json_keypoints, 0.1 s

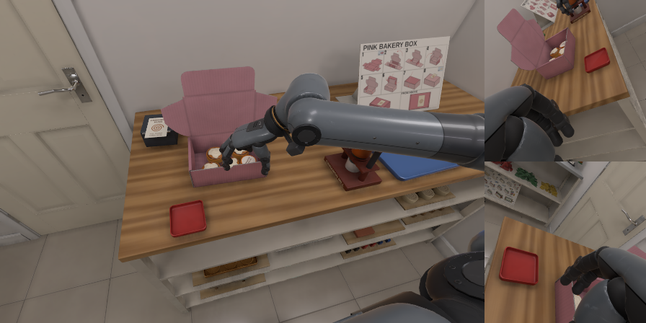R 475 -136 1054, 0 1 -100, 53 85 1, 75, tips 16 1 124, 28 92 125, 6 92 125, -13 40 66. L 500 438 1076, 0 1 -100, -36 93 1, 32, tips 16 -22 123, 26 -71 124, 6 -70 125, -15 -71 121. Base. Head -17 47. Camera 129 -23 1466, 65 -19 -74, -29 -96 0
{"right": {"points": [474.9, -137.0, 1174.2, 450.4, -176.5, 1053.9, 500.2, -96.0, 1054.5], "thumb": [16.3, 0.9, 123.7], "index": [27.7, 92.4, 125.0], "middle": [5.6, 91.9, 124.9], "ring": [-13.1, 40.3, 66.5]}, "left": {"points": [499.6, 436.8, 1195.9, 490.4, 462.0, 1076.1, 509.0, 413.7, 1075.7], "thumb": [16.4, -22.3, 123.4], "index": [25.7, -70.6, 124.3], "middle": [5.6, -70.3, 124.5], "ring": [-14.7, -71.1, 120.8]}, "base": [0.0, 0.0, 0.000], "head": [-0.290, 0.824]}

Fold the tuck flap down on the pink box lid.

{"right": {"points": [472.8, -136.8, 1175.2, 448.6, -176.2, 1054.8, 498.2, -95.9, 1055.6], "thumb": [16.4, 1.0, 123.7], "index": [28.0, 91.8, 125.0], "middle": [5.6, 92.1, 124.9], "ring": [-13.1, 40.3, 66.6]}, "left": {"points": [497.3, 436.9, 1196.7, 488.5, 461.9, 1076.9, 506.9, 414.0, 1076.5], "thumb": [16.3, -22.1, 123.4], "index": [25.5, -70.3, 124.3], "middle": [5.6, -70.0, 124.4], "ring": [-14.8, -71.1, 120.8]}, "base": [47.9, -0.7, -0.032], "head": [-0.289, 0.824]}
